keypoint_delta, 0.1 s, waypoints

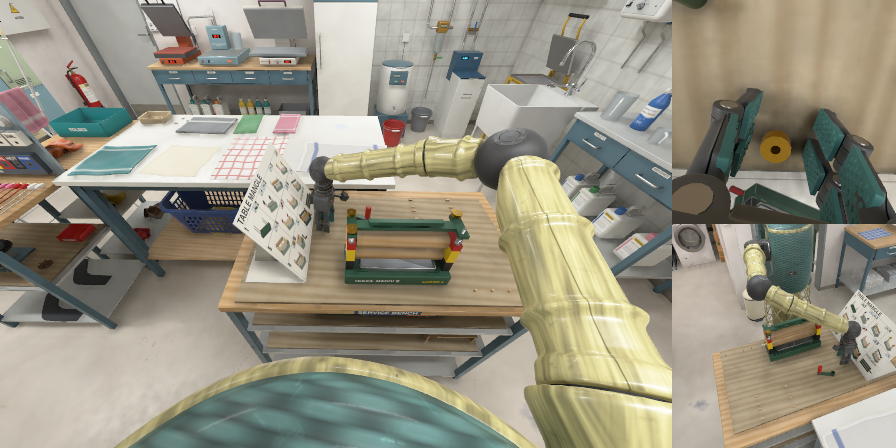R -42 651 655, 0 100 0, -27 0 -96, 49. Base. Camera 683, 0 71 70, 100 0 0

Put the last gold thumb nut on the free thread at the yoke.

R500500500500500500500500500 B500500500
